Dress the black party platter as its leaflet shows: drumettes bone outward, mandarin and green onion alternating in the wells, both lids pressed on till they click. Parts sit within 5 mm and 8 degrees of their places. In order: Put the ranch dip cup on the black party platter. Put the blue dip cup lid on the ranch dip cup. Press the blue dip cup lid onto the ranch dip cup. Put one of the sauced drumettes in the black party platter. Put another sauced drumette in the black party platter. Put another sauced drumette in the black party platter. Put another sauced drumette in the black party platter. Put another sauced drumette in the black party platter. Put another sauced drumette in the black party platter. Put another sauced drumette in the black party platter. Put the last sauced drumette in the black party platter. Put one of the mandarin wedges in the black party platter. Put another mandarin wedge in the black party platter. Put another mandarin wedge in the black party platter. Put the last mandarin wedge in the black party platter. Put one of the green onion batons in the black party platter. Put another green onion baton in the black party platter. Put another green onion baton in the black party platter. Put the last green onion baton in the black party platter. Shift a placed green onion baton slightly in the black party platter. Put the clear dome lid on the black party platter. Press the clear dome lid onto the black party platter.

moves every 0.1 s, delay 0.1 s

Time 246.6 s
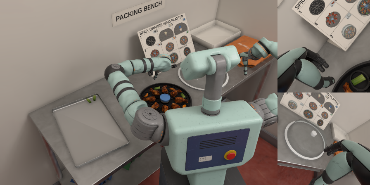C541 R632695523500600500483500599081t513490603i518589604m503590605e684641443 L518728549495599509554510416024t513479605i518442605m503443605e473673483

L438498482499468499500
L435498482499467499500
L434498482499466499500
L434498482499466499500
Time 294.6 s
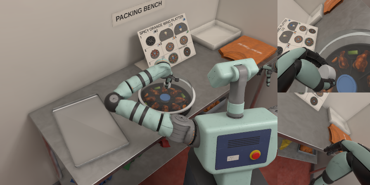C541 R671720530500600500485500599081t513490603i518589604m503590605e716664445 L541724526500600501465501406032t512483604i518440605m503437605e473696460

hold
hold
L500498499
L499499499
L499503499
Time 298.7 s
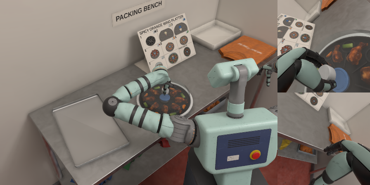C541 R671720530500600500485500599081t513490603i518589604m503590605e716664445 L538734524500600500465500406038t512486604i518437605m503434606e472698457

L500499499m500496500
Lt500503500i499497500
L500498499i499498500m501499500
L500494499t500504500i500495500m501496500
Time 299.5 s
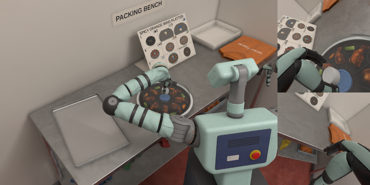C541 R671720530500600500485500599081t513490603i518589604m503590605e716664445 L538727523500600500465500406058t512496604i518426605m504425606e472696456

L502464474
L503468460
L504474449
L504483448
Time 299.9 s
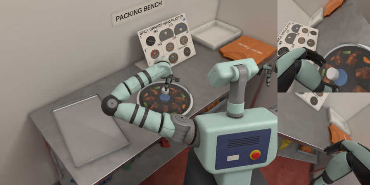C541 R671720530500600500485500599081t513490603i518589604m503590605e716664445 L539713510500600501465501406058t512496604i518426605m504425606e472689449

L503492453
L502497467
L501498480e508488469
L500499490e509488478
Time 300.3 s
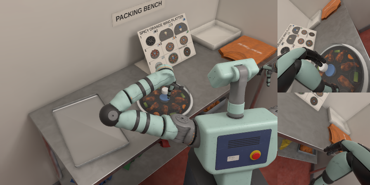C541 R672720530500600500485500599081t513490603i518589604m503590605e716664446 L540710493500600501465501406058t512496604i518426605m504425606e473684430

L501499496e504494494
hold
hold
hold
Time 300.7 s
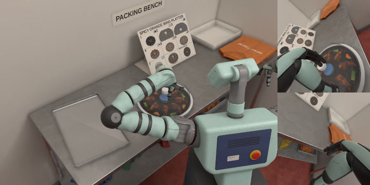C541 R672720530500600500485500599081t513490603i518589604m503590605e716664446 L541710492500600500465500406058t512496604i518426605m504425606e475681424

hold
L499505506
L498512517t500498500i500502500m500502500
L497519533t501493500i500504500
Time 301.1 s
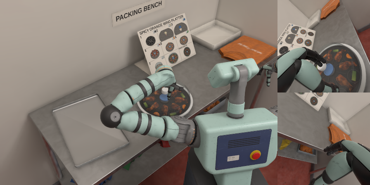C541 R672720529500600500485500599081t513490603i518589604m503590605e716664446 L540712494500600500465500406058t512496604i518426605m504425606e475681426

L496523548t500498500i500501500
L496524554
L497521552t500502500i500499500
L498514537
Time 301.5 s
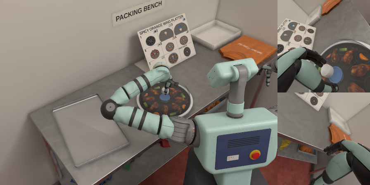C541 R671720530500600499485501599081t513490603i518589604m503590605e716664446 L538722515501600499465499406053t513493604i518428605m504427606e470697451

L499508522
L500503510
hold
hold
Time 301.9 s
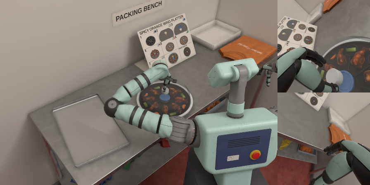C541 R671720530500600500485500599081t513490603i518589604m503590605e716664445 L538726524500600500465500406054t513494604i518427605m504427606e472704461

hold
hold
L499504499
L499510499
L499513499
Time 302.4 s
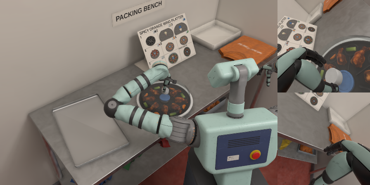C541 R672720530500600500485500599081t513490603i518589604m503590605e716664445 L538727524500600500465500406054t513494604i518427605m504427606e472705461

L499513499
L499510499
L500506499t500497500i500503500m500503500
Lt500491500i500508500m500508500
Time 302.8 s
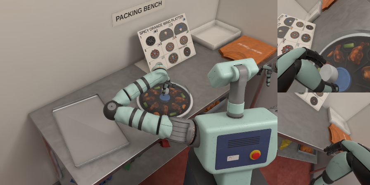C541 R671720530500600500485500599081t513490603i518589604m503590605e716664445 L537733524500600500465500406054t513494604i518427605m504427606e471707459

L500500499t500488500i500512500m500512500
Lt500488500i500512500m500512500
Lt500499500i500502500m500502500
Lt501494499i500504499m500501499
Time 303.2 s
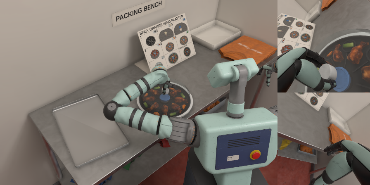C541 R671720530500600500485500599081t513490603i518589604m503590605e716664445 L538734524500600500465500406035t513485605i518437606m504437606e471708459

Lt501483496i499510497m500504497
Lt502474493i499517496m500508497
Lt502476493
Lt503474492i499519495m500510497
L500498499
Lm500510498
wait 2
L500501499
L500503499
L500506499
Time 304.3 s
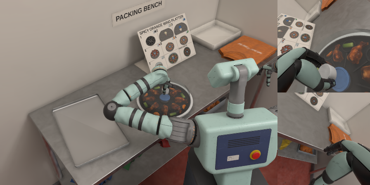C541 R672720530500600500485500599081t513490603i518589604m503590605e716664445 L538734524500600500465500406032t512483604i518438605m503438605e471708459

L500509499
L499511499
L499512499
L499513499
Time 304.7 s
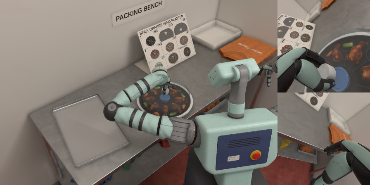C541 R672720529500600500485500599081t513490603i518589604m503590605e716664446 L538735524500600501465501406032t512483604i517438605m503438605e471708459

L499512499
L499508499
L499503499
L499499499
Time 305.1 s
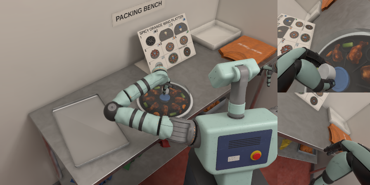C541 R672720530500600500485500599081t513490603i518589604m503590605e716664446 L538735524500600501465501406032t512483604i517438605m503438605e471708459

L499497499
L500496499
L500495498
L500494498
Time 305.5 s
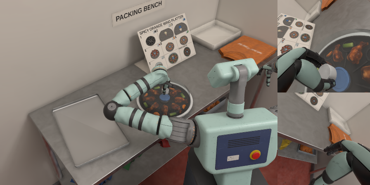C541 R672720530500600500485500599081t513490603i518589604m503590605e716664446 L538734524500600500465500406032t512483604i518438605m503438605e471708459

L500493498
hold
hold
hold
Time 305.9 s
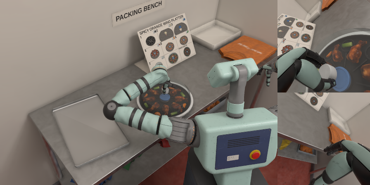C541 R671720530500600500485500599081t513490603i518589604m503590605e716664445 L537733524500600500465500406032t513483604i517438605m503438605e471707459

Lt501473492
L500496499
hold
hold
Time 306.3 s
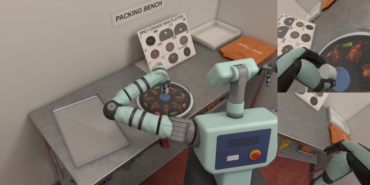C541 R671720530500600500485500599081t513490603i518589604m503590605e716664445 L537733524500600500465500406032t513483604i517438605m503438605e471707459

L501497499
L501495499
hold
hold
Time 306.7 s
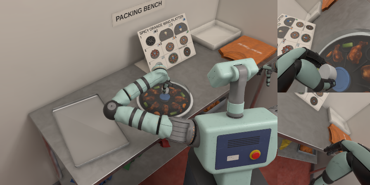C541 R671720530500600500485500599081t513490603i518589604m503590605e716664445 L538732524500600500465500406032t512483604i517438605m503438605e471707459

hold
L500498499
L500499499
L500500499
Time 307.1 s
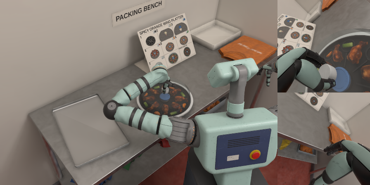C541 R671720530500600500485500599081t513490603i518589604m503590605e716664445 L538732524500600500465500406032t512483604i517438605m503438605e471707459

L500500498
L501499498
L501500499t501480495i500513497m501507498
Lt500493499i500505499m500503499
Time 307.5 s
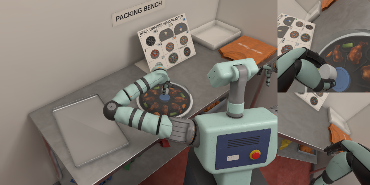C541 R671720530500600500485500599081t513490603i518589604m503590605e716664445 L537734524500600500465500406032t512483604i517438605m503438605e471707459

L500499499t500501500i500499500m500499500
Lt500501500i500499500m500499500
Lt500501500i500498500m500498500
Lt500502500i500498500m500497500
Lt500506500i500494500m500494500
